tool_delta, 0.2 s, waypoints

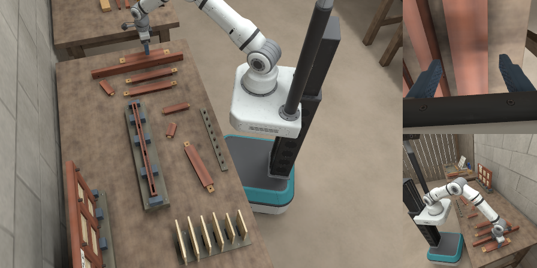R -297 1261 1421, -1 100 -1, -27 0 96, 76. Base. Camera 1334, 0 82 57, 100 0 0

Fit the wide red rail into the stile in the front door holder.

R498500502500500500500 B500500500
